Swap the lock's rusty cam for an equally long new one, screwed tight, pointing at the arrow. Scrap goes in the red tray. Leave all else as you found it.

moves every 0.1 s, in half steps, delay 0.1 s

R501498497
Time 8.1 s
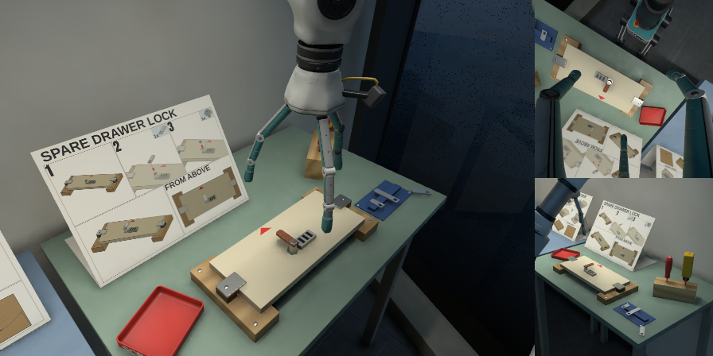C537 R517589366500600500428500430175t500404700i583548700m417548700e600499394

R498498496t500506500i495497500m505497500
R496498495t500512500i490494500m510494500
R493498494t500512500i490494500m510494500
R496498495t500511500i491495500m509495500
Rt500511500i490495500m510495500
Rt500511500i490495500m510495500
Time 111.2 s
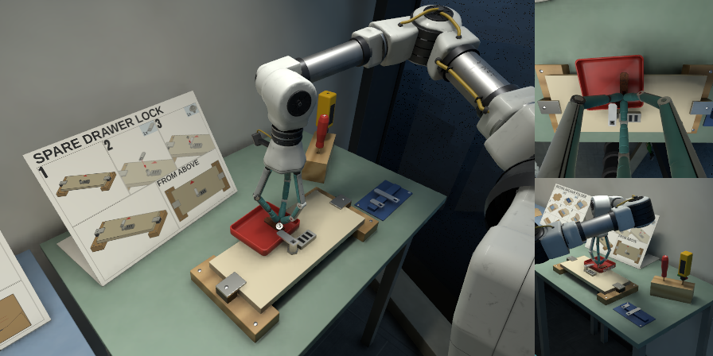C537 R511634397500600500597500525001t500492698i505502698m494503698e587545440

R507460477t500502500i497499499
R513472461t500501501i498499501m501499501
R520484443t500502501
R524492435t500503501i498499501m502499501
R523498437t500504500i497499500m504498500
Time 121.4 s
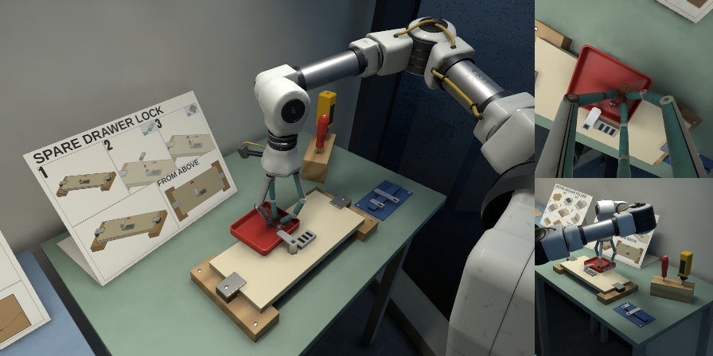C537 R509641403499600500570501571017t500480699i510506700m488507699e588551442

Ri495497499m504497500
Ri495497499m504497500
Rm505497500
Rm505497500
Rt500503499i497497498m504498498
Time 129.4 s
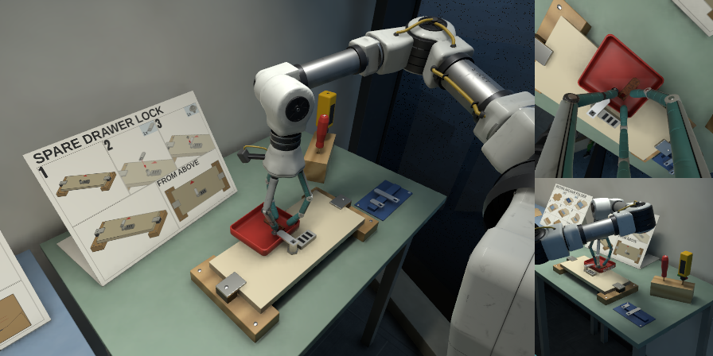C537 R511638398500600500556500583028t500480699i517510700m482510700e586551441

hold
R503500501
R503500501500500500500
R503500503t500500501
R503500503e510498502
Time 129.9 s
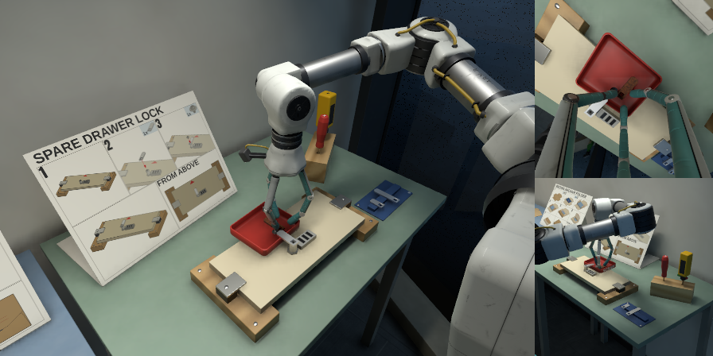C537 R511638399500600500556500583028t500480699i517510700m482510700e588551442

R503498501
R502496499
R500492496t500497501
R500490496
R497486493t500499500
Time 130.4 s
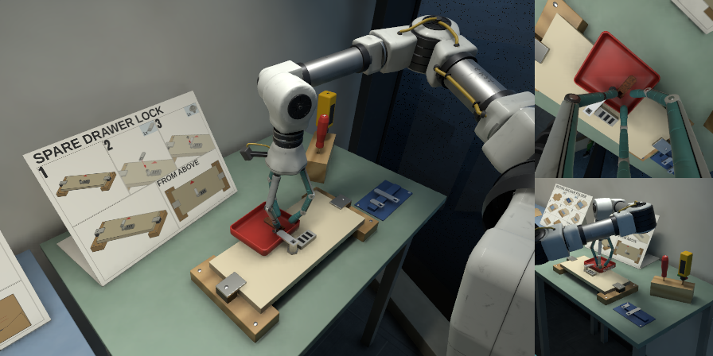C537 R512638400500600500556500583028t500479700i517510700m482510700e589550442

R496486491
R490490483t500501499
R486494478
R484496474
R485498476
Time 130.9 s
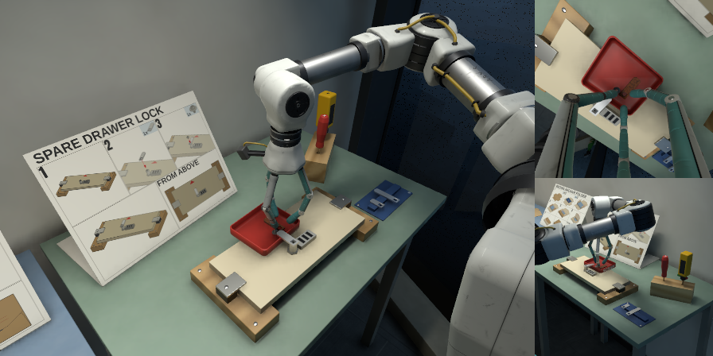C537 R510636397500600500556500583028t500480699i517510700m482510700e586549441

R490498483
hold
hold
hold
R500498496500494500500t500503500i497498500m503498500
R498500496500488500500t500505500i495497500m505497500
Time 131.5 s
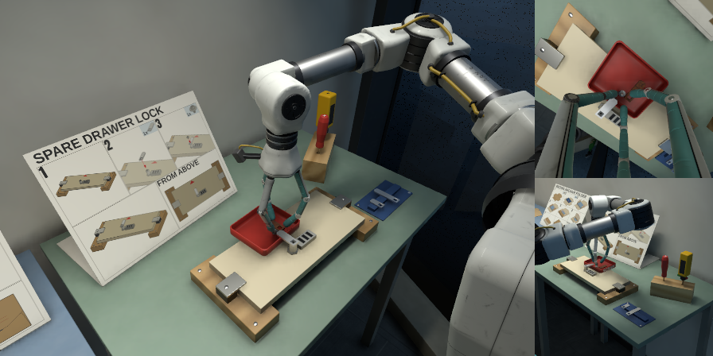C537 R508636395500600500556500583028t500480699i517510700m482510700e583549440

R498500495500480500500
R498502495500476500500t500505500i496498500m505498500
R499502494500476500500t500503499i495497498m505497498
R499502494500478500500t500507498i491495497m509495497
R499500494500484500500t500501500i499500500m500499500
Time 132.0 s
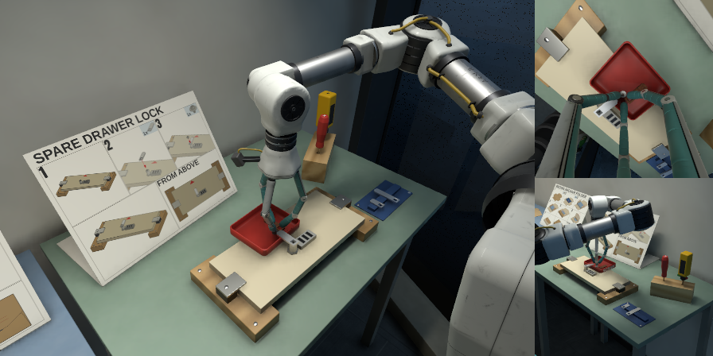C537 R508636394500600500544500590013t500487699i511506699m489506699e583550440

R499500494500488500500i503502501m498501501
hold
Ri502501501
R499502498
R499506498
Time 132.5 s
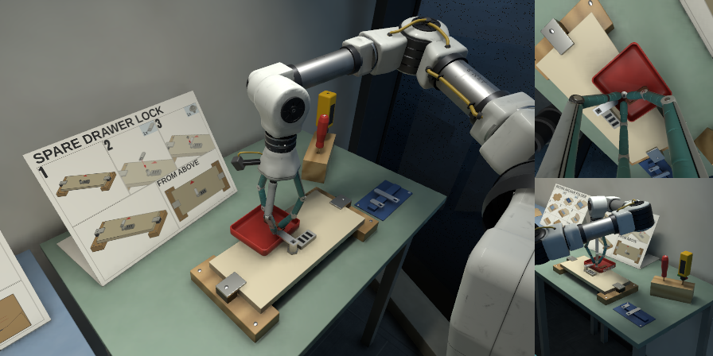C537 R508637394500600500536500593011t500488699i511506699m490506699e582551440

R499510498
R501510497e503500501
R501510497
R501508497
hold
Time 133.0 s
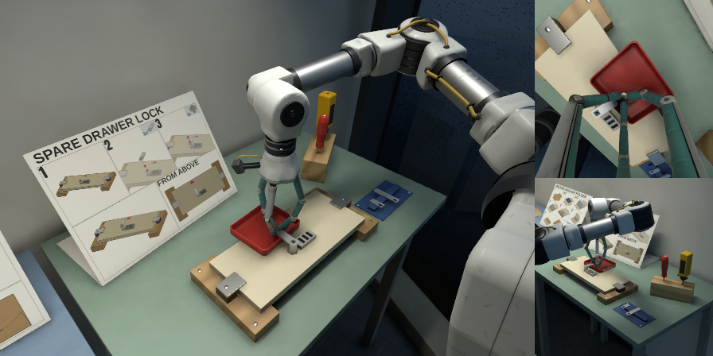C537 R508639394500600500536500593011t500488699i511506700m490506699e582551440

hold
hold
Rt500504501i495497500m503498501
hold
Rt500505500i495497500m504498500
R498498496t500506500i495497500m505497500
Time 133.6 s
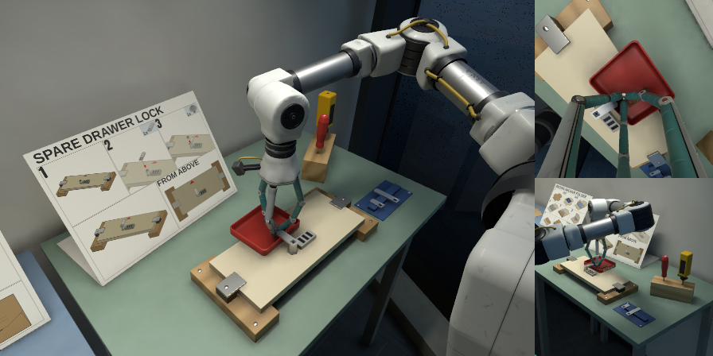C537 R508640394500600500536500593005t500491700i507504700m492504700e582551440

Rt500503499i498499499m503499499
Rt500506498i493496497m508496497
Rt500507496i491494495m510494495
hold
hold
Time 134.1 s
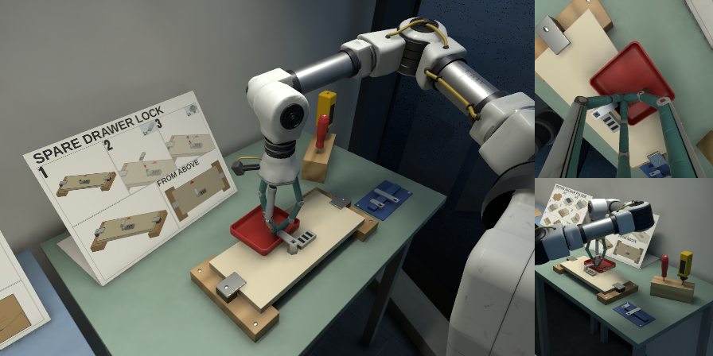C537 R508640394500600500536500593000t500494699i505503700m494504700e582551440

Rt500506498i492496497
hold
R501494497
R501492497
R501488497
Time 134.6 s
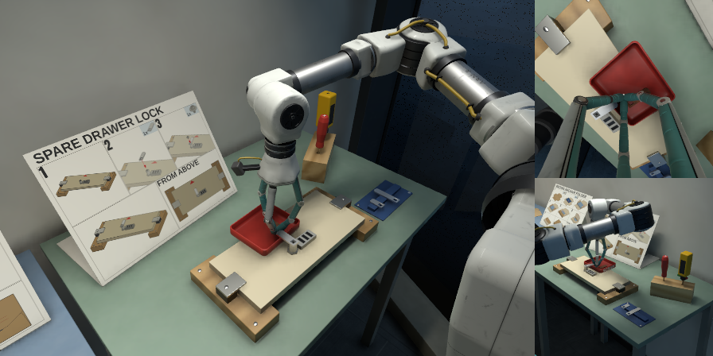C537 R508640394500600500536500593000t500494699i505503699m494504699e582551440

hold
R499494498
hold
hold
hold
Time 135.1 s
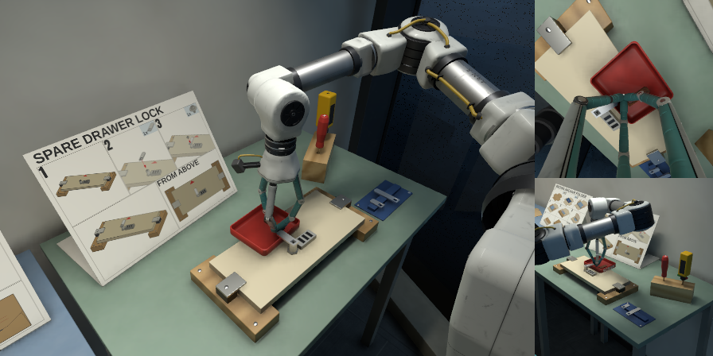C537 R508639394500600500536500593000t500494699i505503699m494504699e582551440

R497496499494496501500
R493494503483492501500
R486490508471488500500
R483490512461484502500
R483492510457480502500
